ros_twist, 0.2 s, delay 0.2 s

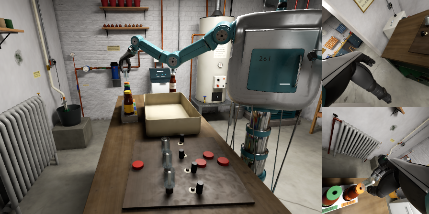R -23 -867 268, 0 0 -100, -16 -99 0, 27, tips 15 25 124, 24 67 125, 7 67 125. L 436 129 260, 0 0 -100, -100 0 0, 96, tips 15 12 123, 21 -106 124, 4 -106 125. Base. Camera 1066 -166 453, -87 -35 -34, -37 93 -1

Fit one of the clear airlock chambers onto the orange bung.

right_twist: {linear: {x: 0.000, y: 0.001, z: -0.030}, angular: {x: 0.00, y: 0.00, z: 0.00}}
right_gripper: {position: 0.012}
right_thumb: {thumb_x: 0.000, thumb_y: 0.000, thumb_z: 0.000}
right_index: {index_x: 0.000, index_y: 0.000, index_z: 0.000}
right_middle: {middle_x: 0.000, middle_y: 0.000, middle_z: 0.000}
left_twist: {linear: {x: 0.000, y: 0.000, z: 0.000}, angular: {x: 0.00, y: 0.00, z: 0.00}}
left_gripper: {position: 0.096}
left_thumb: {thumb_x: 0.000, thumb_y: 0.000, thumb_z: 0.000}
left_index: {index_x: 0.000, index_y: 0.000, index_z: 0.000}
left_middle: {middle_x: 0.000, middle_y: 0.000, middle_z: 0.000}
cmd_vel: {linear: {x: 0.000, y: 0.000}, angular: {z: 0.00}}
